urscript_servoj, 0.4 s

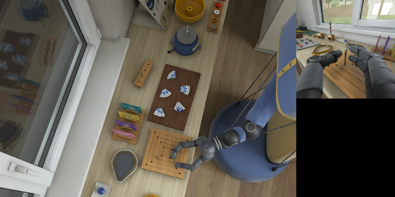R joints -10 2 -63 90 33 4 87, 484 327 77, 86 50 -9, 50 -87 0, 20, tips 0 -22 177, 15 21 178, -15 20 178. Torso joints 914. Camera 506 577 1625, 9 -32 -94, -99 -15 -5
servoj([-0.1695, 0.0426, -1.0937, 1.5738, 0.5770, 0.0741, 1.5223])
rq_move(222)
set_thumb([0.000, -0.022, 0.177])
set_index([0.015, 0.021, 0.178])
set_middle([-0.015, 0.020, 0.178])
set_torso([0.914])

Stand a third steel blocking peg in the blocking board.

servoj([-0.2063, 0.1019, -1.0810, 1.7197, 0.5858, 0.0200, 1.4822])
